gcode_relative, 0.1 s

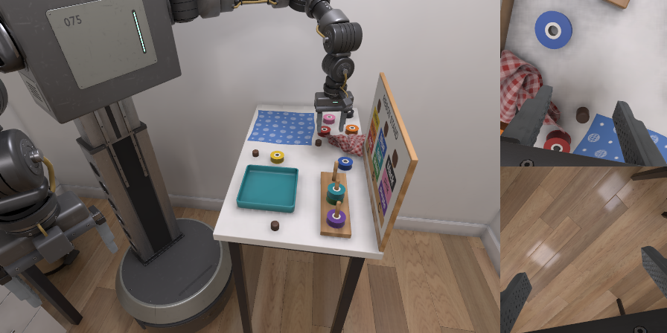R 484 -315 1048, 0 0 -100, 0 100 0, 110. L 471 482 906, 1 0 -100, -76 -65 0, 61. Base. Camera 878 -301 1451, -55 54 -63, 73 68 -6

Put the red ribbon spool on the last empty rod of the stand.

T2 G91 G1 X-12.0 Y17.5 Z-3.0 A0.0 B0.0 C0.8 S61.2
